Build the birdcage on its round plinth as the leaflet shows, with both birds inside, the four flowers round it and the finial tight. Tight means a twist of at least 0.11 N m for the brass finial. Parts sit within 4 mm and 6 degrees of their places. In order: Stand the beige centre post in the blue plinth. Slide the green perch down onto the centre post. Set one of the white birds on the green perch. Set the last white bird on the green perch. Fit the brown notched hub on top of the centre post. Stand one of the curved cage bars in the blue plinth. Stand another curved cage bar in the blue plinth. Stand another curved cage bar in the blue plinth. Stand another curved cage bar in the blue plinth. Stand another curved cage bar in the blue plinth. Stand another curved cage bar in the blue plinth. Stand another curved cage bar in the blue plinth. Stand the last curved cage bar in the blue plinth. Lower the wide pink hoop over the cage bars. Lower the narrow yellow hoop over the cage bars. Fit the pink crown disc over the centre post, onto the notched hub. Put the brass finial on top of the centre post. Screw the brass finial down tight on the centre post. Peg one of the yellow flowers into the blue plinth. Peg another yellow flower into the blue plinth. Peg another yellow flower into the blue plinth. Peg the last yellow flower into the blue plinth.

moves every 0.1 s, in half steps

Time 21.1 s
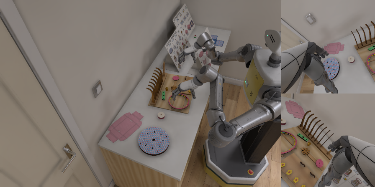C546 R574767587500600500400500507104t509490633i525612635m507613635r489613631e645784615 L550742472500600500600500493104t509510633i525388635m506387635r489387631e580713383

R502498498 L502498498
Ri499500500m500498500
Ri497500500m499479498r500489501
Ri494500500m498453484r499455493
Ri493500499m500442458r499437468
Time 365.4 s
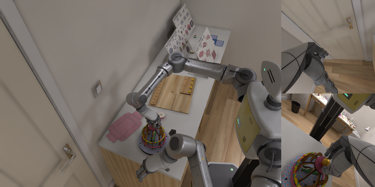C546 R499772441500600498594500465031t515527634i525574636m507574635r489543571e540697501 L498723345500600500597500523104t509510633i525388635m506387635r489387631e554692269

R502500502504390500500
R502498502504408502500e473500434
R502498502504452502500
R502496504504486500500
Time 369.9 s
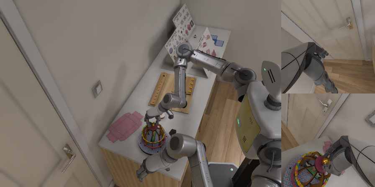C546 R499772442500600500400500502018t516533634i526568636m506566635r489547560e555696522 L498722345500600500597500523104t509510633i525388635m506387635r489387631e554693269

Rt500518495m501494498
Rt500512497i498492498m500496499
R502498500t500503500i500498500m500499500
Rt500500499i500501500m499500500
Rt500500499m500501500
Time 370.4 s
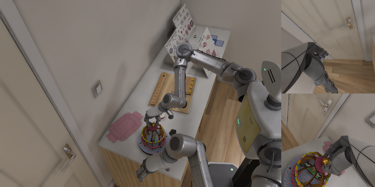C546 R499772442500600500400500502020t515531634i527569636m506567635r489547560e555695522 L498722345500600500597500523104t509510633i525388635m506387635r489387631e554693269

R502500500t500500499i500501499
Rt500499500i500501500m500501500
Rt499497500i500504500m500504499
Rt499494500i499507500m500507499r500498504
Rt499496500i499504499m500506500r500497507
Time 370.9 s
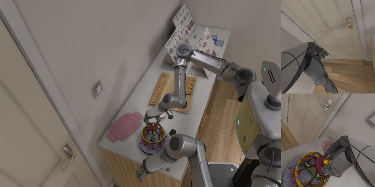C546 R499772442500600500400500502030t515527634i526574636m506573634r489546562e555696522 L498722345500600500597500523104t509510633i525388635m506387635r489387631e554693269

Rt500499500m500503501r500497507
R502498500500486500500r500499506
R502498500500446500500r500499504
R502498502500408500500r500500503
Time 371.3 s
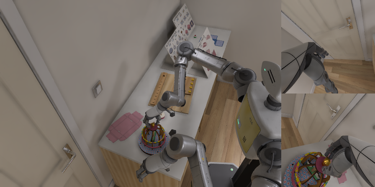C546 R499772441501600501403501474031t515527634i526575635m506575636r489543570e558695525 L498723345500600500597500523104t509510633i525388635m506387635r489387631e554693269

R504498504500392498500m501500500e528446522
R502496502498400498500
R500494500496430500500
R500494498496458500500e486442471
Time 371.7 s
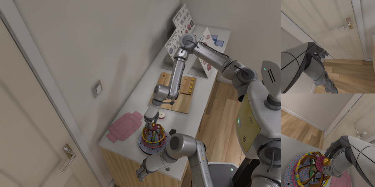C546 R499772442500600501435501424031t515527634i526575635m507575636r489544571e560682525 L498722345500600500597500523104t509510633i525388635m506387635r489387631e554693269

R502498500498468500500e478434458
R504498500500468500500
R498496504500472502500e473444446
R498496502502472502500e489500487
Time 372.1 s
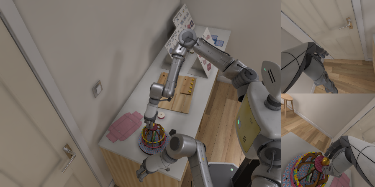C546 R498772442499600500455500411031t515527634i526575635m507575636r489544571e557668516 L498722345500600500597500523104t509510633i525388635m506387635r489387631e554693269

R506500498502462498500
R508500499502444498500
R506498502500430498500e483590509
R504496500500418498500
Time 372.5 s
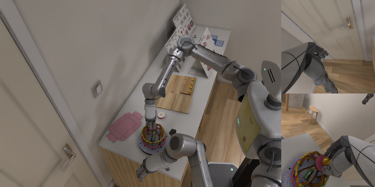C546 R499772442499600500501500400031t515527634i526575635m507575636r489544571e555682520 L498722345500600500597500523104t509510633i525388635m506387635r489387631e554693269

R504496498500404498500e454568458
R504500498500394498500
R502498498502390498500e439544417
R502500500504390498500
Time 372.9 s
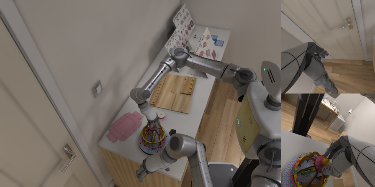C546 R499772441499600499573500432031t515527634i526575635m507575636r489544571e545694509 L498722345500600500597500523104t509510633i525388635m506387635r489387631e554693269

R504498500504392498500e448524406
R504500502504392500500e454512409
R502498504504390500500
R502498504504410500500
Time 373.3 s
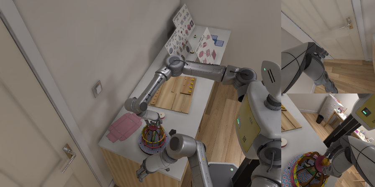C546 R499772441500600498600500506031t515527634i526575635m507575636r489544571e537696492 L498722345500600500597500523104t509510633i525388635m506387635r489387631e554692269

R502500502504454500500
hold
hold
Rt500503500i500498500m500496500
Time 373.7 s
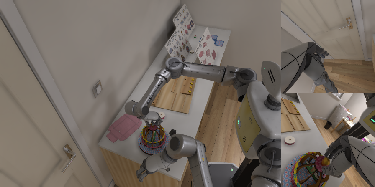C546 R499772441501600499598500517031t515527634i526575635m507574636r489544571e535697489 L498722345500600500597500523104t509510633i525388635m506387635r489387631e554692269

Rt501504500i500496500m500495500
Rt501504500m500494500
Rt501504500i500496500m500494500
Ri500496500m500494500
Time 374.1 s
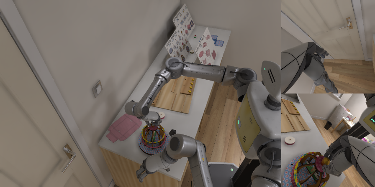C546 R499772441500600500599500517021t515531634i526570635m507568636r489544571e535697489 L498722345500600500597500523104t509510633i525388635m506387635r489387631e554692269

Rt500499500i500496500m500499499
Ri500496500
Rt500504499i500499500m499497499
Rt501512497i499498499m499493498r500500498
